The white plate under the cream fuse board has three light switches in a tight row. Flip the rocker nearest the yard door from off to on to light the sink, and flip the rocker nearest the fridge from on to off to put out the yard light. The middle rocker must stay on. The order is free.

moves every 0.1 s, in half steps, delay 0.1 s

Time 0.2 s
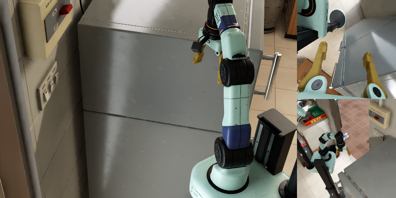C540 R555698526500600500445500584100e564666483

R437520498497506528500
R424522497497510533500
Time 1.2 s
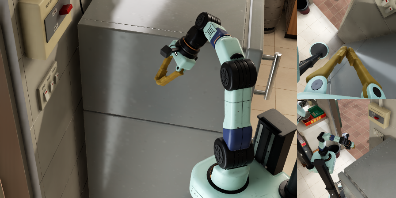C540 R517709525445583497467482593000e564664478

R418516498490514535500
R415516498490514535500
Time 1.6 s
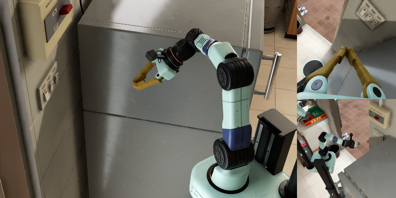C540 R497713525424565498483483597000e561665480

R411516498490518533500
R408516498489520531500
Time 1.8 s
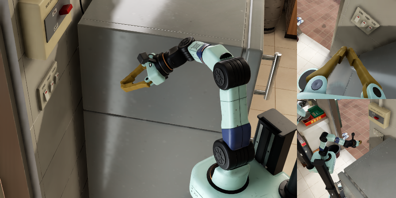C540 R490714525418558500488484598000e560665481

R411516498488520529500
R415516498489520526500
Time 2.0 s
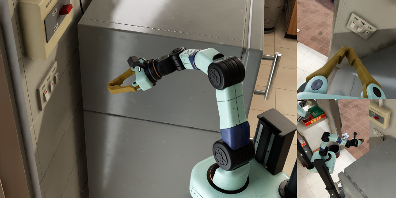C540 R478716524412547504498489599000e556667484

R418514498489522524500
R422514498491522520500
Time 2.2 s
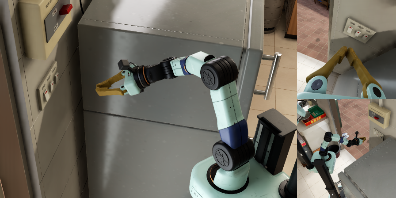C540 R469718524409540509507493600000e551669485

R433512496492520517500
R445510495493518512500
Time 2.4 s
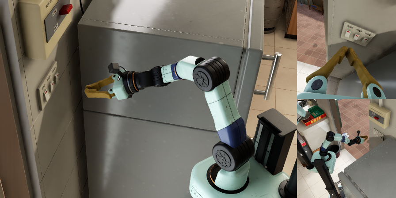C540 R463719524407536513512496599000e549670486

R460506497495514508500
R476504496496508505500
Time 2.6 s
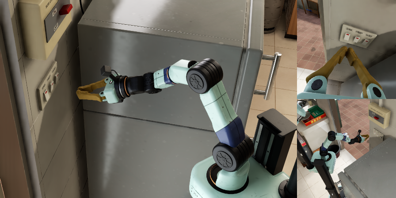C540 R458720524407533518518499598000e545672486

R490502499
hold
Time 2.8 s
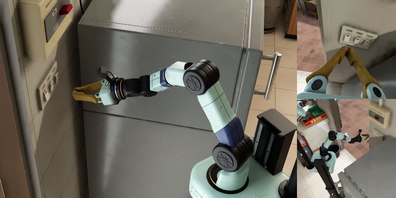C540 R456720523407532519520500598000e543672486

R500498500501500502500
hold
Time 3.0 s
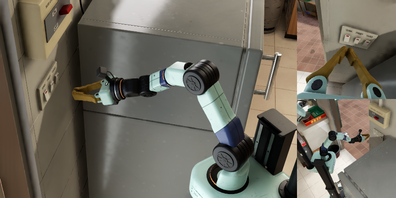C540 R456720524407531519521500598000e543673486

hold
R494504502
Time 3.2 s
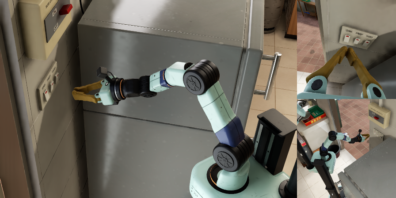C540 R456720524407531520521500598000e543673486

R471520507
R444538513
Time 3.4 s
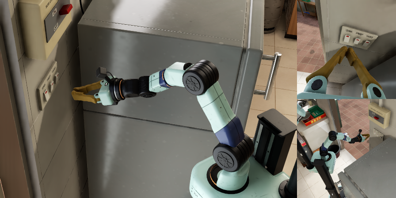C540 R455721524407531520521500598000e543673486

R429548515
R429548515500498500500
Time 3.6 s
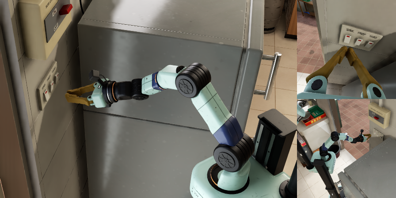C540 R448725525407531519520500598000e538677488

R441532512
R456516509
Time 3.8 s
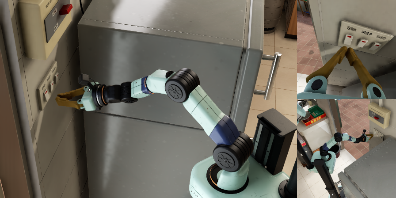C540 R441730527407531518519500598000e532683491

R472504504500502500500
R482500502
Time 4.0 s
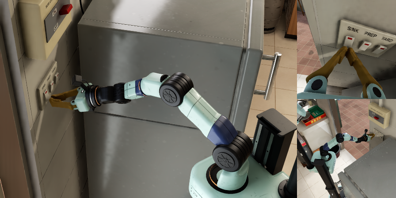C540 R436731528407531518519500598000e529688492

R488498503
hold
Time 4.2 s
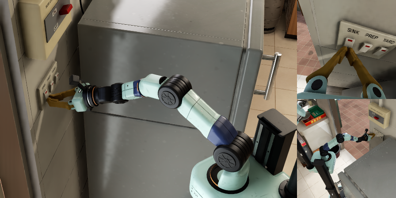C540 R435731528407531519520500598000e528690492

R508498502
R528498503
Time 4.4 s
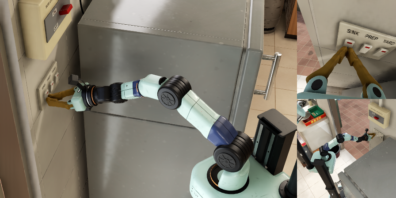C540 R435731528407531519520500598000e528690492

R539492520
R540486543
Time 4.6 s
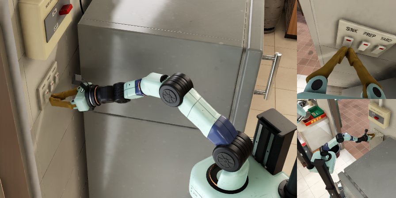C540 R438731529407531519520500598000e529688492

R529480567
R517478582
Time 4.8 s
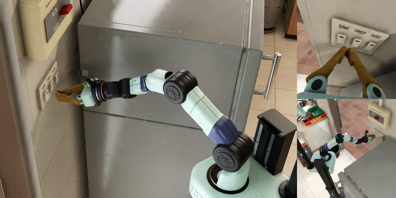C540 R442729534407531519520500598000e531687494

R498482578500500500500
R484488563
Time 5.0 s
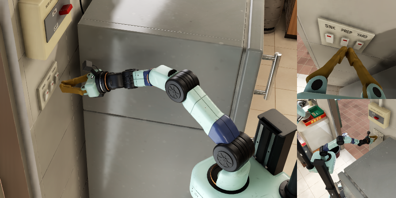C540 R443726544407531518519500598000e533692500

R478492540
R480496520
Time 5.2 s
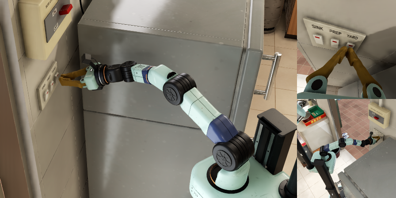C540 R442726549407531518519500598000e532695501

R484498508
R488498503
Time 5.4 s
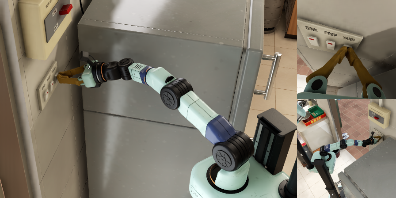C540 R440725550407531518519500598000e530702503

hold
hold
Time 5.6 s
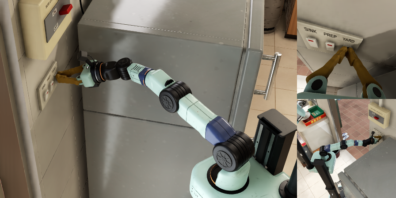C540 R439725550407531519520500598000e530704503

hold
hold
R515500497
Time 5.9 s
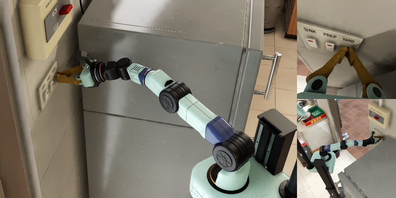C540 R439725550407531519520500598000e530704503

R533496493500500500540
R559488488500500500540
